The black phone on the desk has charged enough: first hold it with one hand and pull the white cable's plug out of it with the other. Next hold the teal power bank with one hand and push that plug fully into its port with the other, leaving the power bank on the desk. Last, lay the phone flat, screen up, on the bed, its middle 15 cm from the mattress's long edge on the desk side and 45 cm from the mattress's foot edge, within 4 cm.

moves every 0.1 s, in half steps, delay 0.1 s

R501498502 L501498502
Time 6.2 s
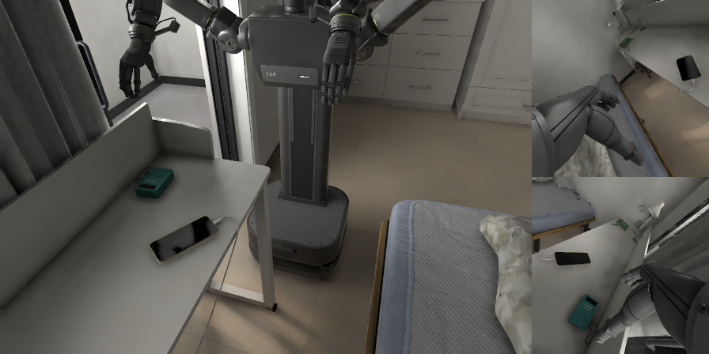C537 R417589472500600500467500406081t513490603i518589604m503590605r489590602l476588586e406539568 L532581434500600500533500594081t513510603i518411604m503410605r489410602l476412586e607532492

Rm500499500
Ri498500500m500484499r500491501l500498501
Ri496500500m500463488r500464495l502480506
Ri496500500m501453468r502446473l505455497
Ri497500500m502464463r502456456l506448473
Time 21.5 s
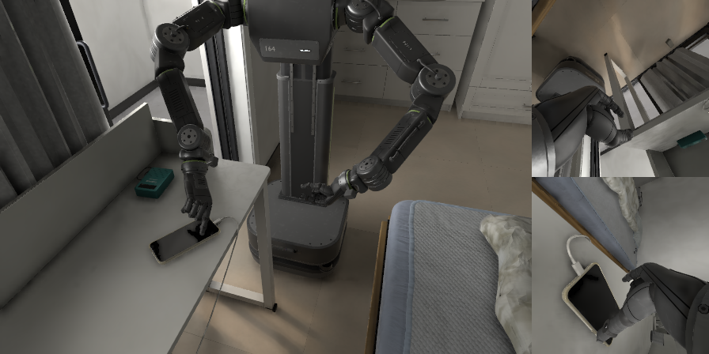C537 R446652410456584467560500420061t513489603i513589604m505537563r491534556l482533550e430571500 L519660442405500532496401487013t513479604i513443605m505463562r492466556l482467550e605600475

hold
hold
hold
hold
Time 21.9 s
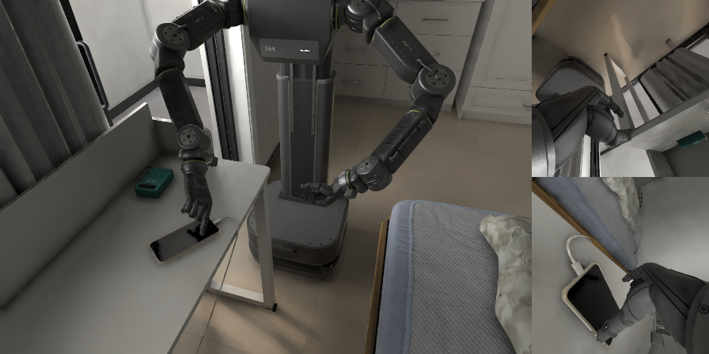C537 R446652410457584468560500420061t513489603i513589604m505537563r491534556l482533550e430571500 L519660442405500532496401487013t513479604i513443605m505463562r492466556l482467550e605600475

R497498504
hold
hold
hold
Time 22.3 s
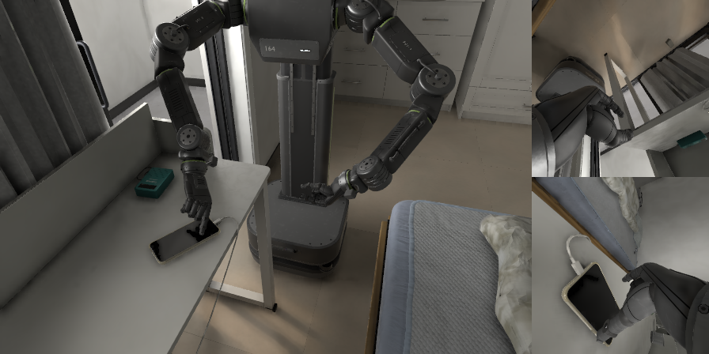C537 R446652410457584468560500420061t513489603i513589604m505537563r491534556l482533550e430571500 L519660442405500532496401487013t513479604i513443605m505463562r492466556l482467550e605600475

R500516504
R501534506
R501546506
R500544504
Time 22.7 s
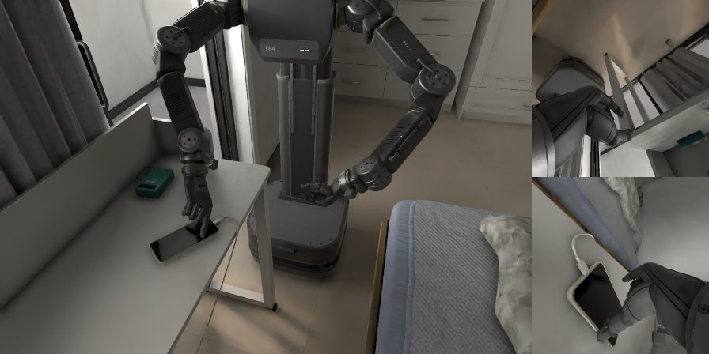C537 R446656410457584468560500420061t513489603i513589604m505537563r491534556l482533550e430573500 L519660442405500532496401487013t513479604i513443605m505463562r492466556l482467550e605600475

R500536504
R500526504
R500514504
hold
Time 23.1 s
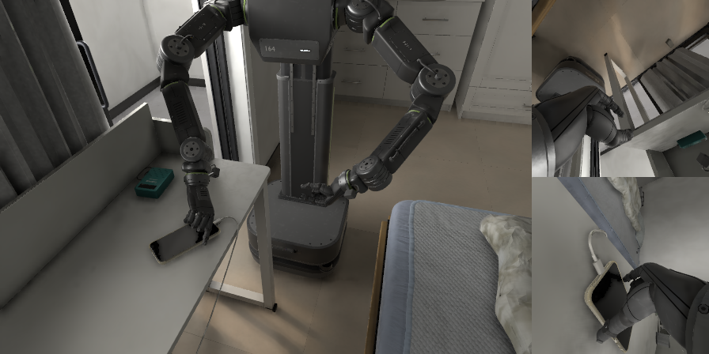C537 R446662410457584468560500420061t513489603i513589604m505537563r491534556l482533550e432580500 L519660442405500532496401487013t513479604i513443605m505463562r492466556l482467550e605600475

R499500503
hold
hold
Rt500503501i500498501
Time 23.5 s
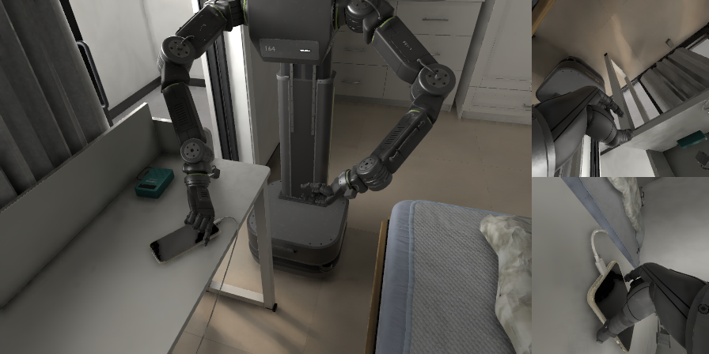C537 R446662410457584468560500420061t513489603i513589604m505537563r491534556l482533550e432580500 L519660442405500532496401487013t513479604i513443605m505463562r492466556l482467550e605600475

Rt500505501i500496501
Ri500499500
Rt500505501i500501500
Rt500509502i500493502m500500499
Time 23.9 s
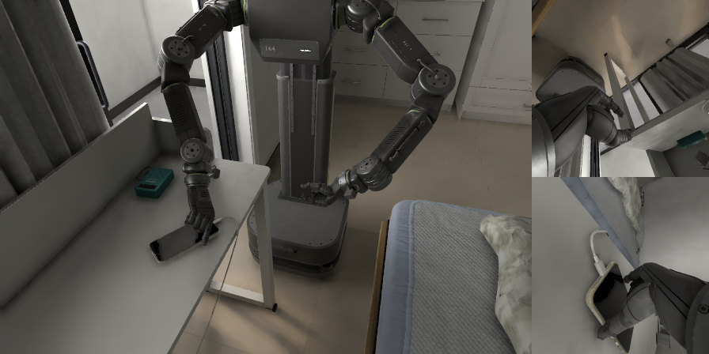C537 R446662410457584467560500420057t513492604i513587604m505537563r491534556l482533550e432580500 L519660442405500532496401487013t513479604i513443605m505463562r492466556l482467550e605600475

Rt500523503i500480504m500500497r500500498l500501498
Rt501535501i502466502l501500498
Rt501538500i502464501m500500497r500500497l501501498
Rt501538499m500500497l501501498
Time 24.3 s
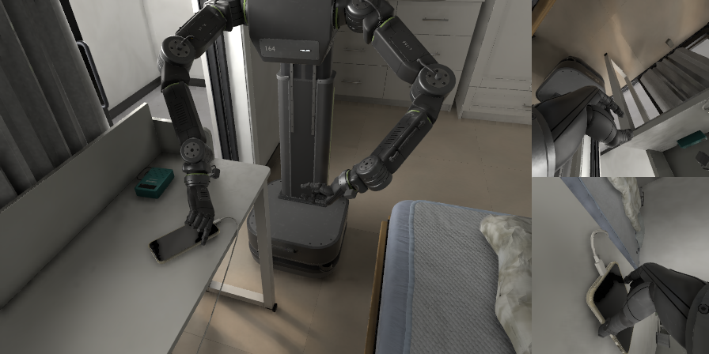C537 R446662410457584467560500420053t512495605i512583606m505537560r491534554l482533548e432580500 L519660442405500532496401487013t513479604i513443605m505463562r492466556l482467550e605600475

Rr500500498l501500498
Rt502538499m501500497r500500498l500500498
Rr500500498l500500498
hold
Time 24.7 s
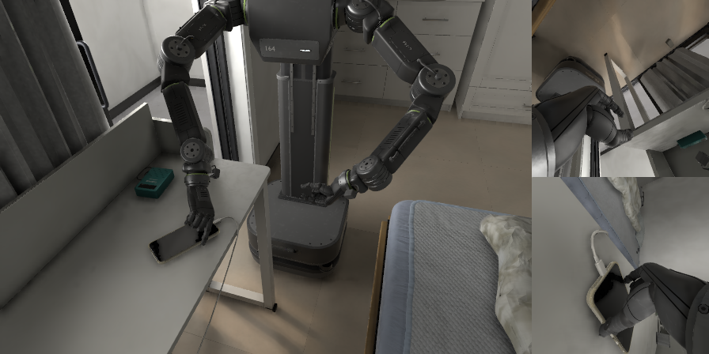C537 R446662410457584468560500420052t512495605i512584605m505537557r492534551l482533546e432580500 L519660442405500532496401487013t513479604i513443605m505463562r492466556l482467550e605600475

Ri503465501m500500498r500500498l500500498
hold
Rm500500498r500501498l501498501
hold
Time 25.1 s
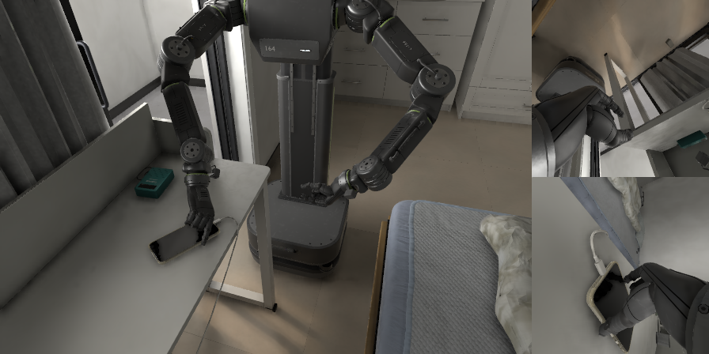C537 R446662410457584467560500420052t512496605i513584605m506537554r492534549l482533544e432580500 L519660442405500532496401487013t513479604i513443605m505463562r492466556l482467550e605600475

hold
hold
hold
hold
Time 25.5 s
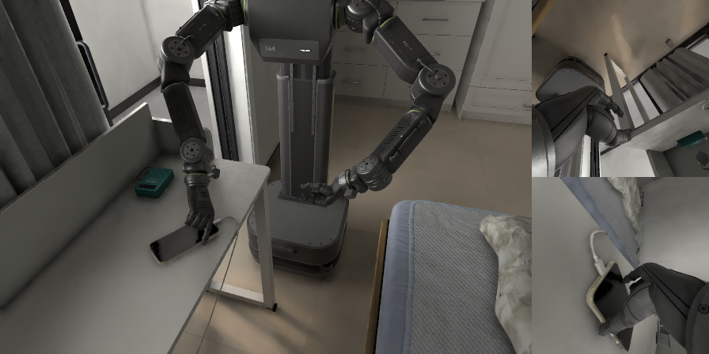C537 R446662410457584467560500420052t512496605i513585605m506537554r492535549l483532545e432580500 L519660442405500532496401487013t513479604i513443605m505463562r492466556l482467550e605600475

hold
hold
hold
hold
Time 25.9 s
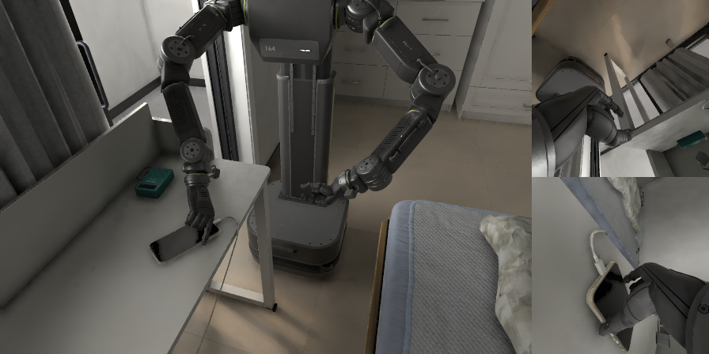C537 R446662410457584467560500420052t512496605i513585605m506537554r492535549l483532545e432580500 L519660442405500532496401487013t513479604i513443605m505463562r492466556l482467550e605600475

R512500505501508497500
R522498506502516495500
R529498516503526489500
R530498525504534486500
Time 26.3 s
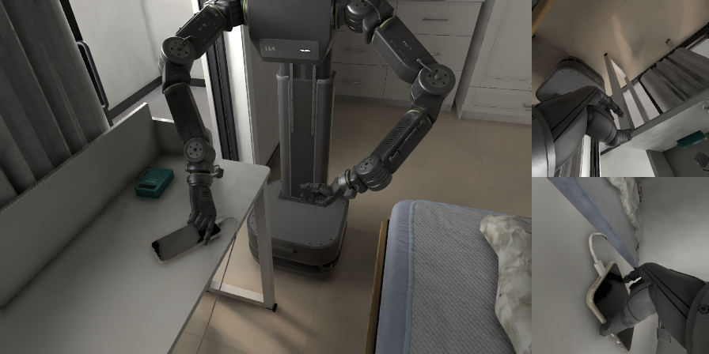C537 R449662411457586472553499415052t511496605i513585605m506537554r492535549l483532545e433581500 L519660442405500532496401487013t513479604i513443605m505463562r492466556l482467550e605600475

R526498531505538484500
R523498533505540484500
R523498533505540484500
R522498531505540484500
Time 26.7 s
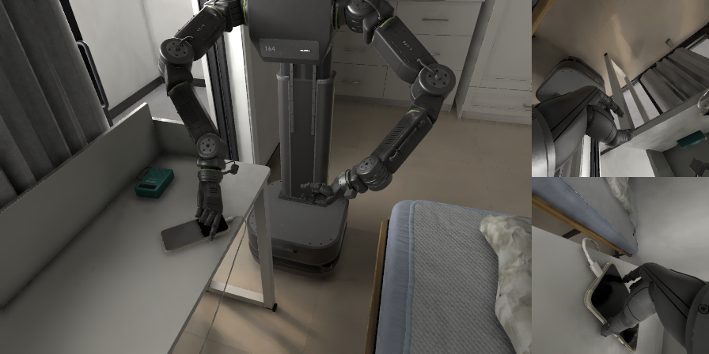C537 R454662416460590484531497405052t509497605i514585605m506537554r492535549l483532545e432582501 L519660442405500532496401487013t513479604i513443605m505463562r492466556l482467550e605600475

R522498531505542484500
R522498531505542484500
R524498535504540482500
R523498538504538482500 L496500502
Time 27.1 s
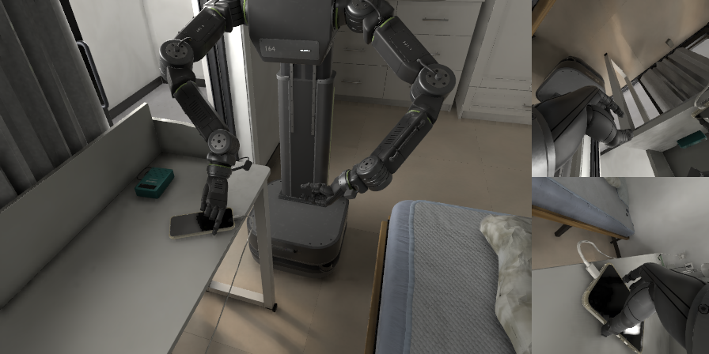C537 R458662422467594496506498400052t509497605i514585605m506537554r492535549l483532545e432583501 L519660442405500532496401487013t513479604i513443605m505463562r492466556l482467550e605600475

R525498546503538485500 L481504503
R531500556501536486500 L462508505
R536500569499532487500 L447510507
R538500577500528488500 L439512506
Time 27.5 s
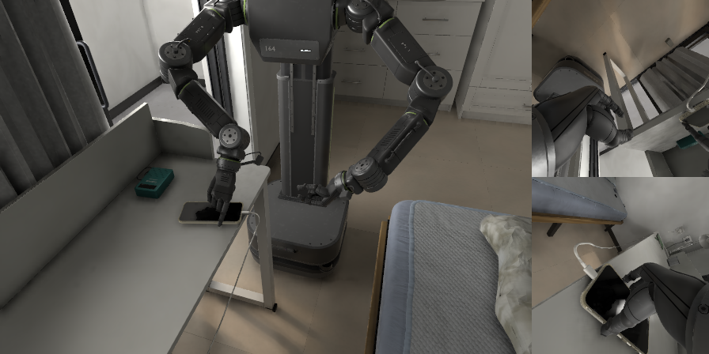C537 R464662431476597503484499401052t510497605i514585605m506537554r492535549l483532545e430585502 L514661443405500532496401487013t513479604i513443605m505463562r492466556l482467550e602602474

R537500576500524488500e491502505 L444510506
R532500567500520491500e498490496 L453508505
R523500551499516494500e500488496 L466506505
R518500538500510496500e503488494 L475506505
